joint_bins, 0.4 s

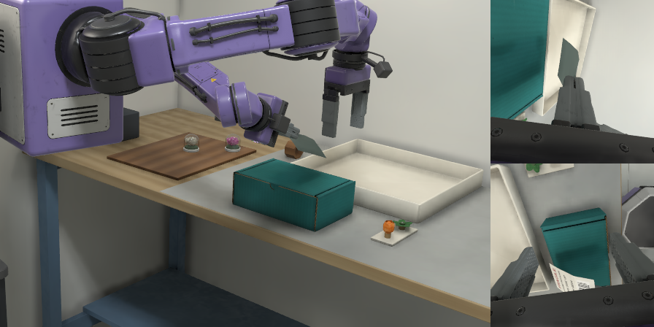R joints 104 33 70 72 -44 -99 -35, 609 -208 212, 0 0 -100, -98 -21 0, 94. L joints 82 -7 75 82 -120 -115 56, 564 -102 179, 89 18 -42, 41 8 91, 0. Torso joints 787. Base. Camera -504 -1250 614, 61 73 -31, 78 -62 5

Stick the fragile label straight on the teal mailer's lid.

128 128 128 128 128 128 128 255 128 126 128 127 130 125 130 0 128 128 128 128
